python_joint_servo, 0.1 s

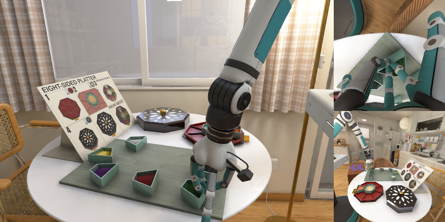R joints -36 30 124 -20 20 65, 444 245 777, 17 -3 -99, 97 -18 17, 0, tips 0 -6 145, 108 -35 133, 6 6 148, -6 6 147, -108 -35 133. Torso joints 616. Base. Camera 385 729 1138, 30 -91 -30, -95 -30 -2
arm.servo_j([-0.633, 0.516, 2.165, -0.354, 0.358, 1.139])
arm.gripper.move(0.000)
arm.move_thumb(0.000, -0.006, 0.145)
arm.move_index(0.108, -0.035, 0.133)
arm.move_middle(0.006, 0.006, 0.148)
arm.move_ring(-0.006, 0.006, 0.147)
arm.move_little(-0.108, -0.035, 0.133)
torso.move(0.616)
base.move(0.000, 0.000, 0.000)

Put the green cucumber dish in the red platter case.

arm.servo_j([-0.634, 0.514, 2.164, -0.351, 0.361, 1.136])
arm.gripper.move(0.023)
arm.move_thumb(0.000, 0.020, 0.124)
arm.move_index(0.102, -0.033, 0.138)
arm.move_middle(-0.011, -0.016, 0.127)
arm.move_ring(0.011, -0.016, 0.126)
arm.move_little(-0.102, -0.033, 0.138)
